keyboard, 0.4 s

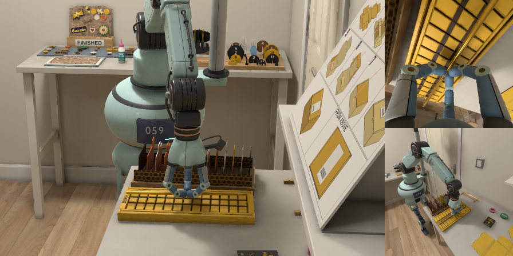R -9 643 1348, 0 100 1, -6 1 -100, 4, tips 0 -14 132, 7 5 133, -7 5 133. Base. Camera 689, 0 33 94, 100 -1 0

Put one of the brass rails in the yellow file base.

> d1 f9 s1 x4
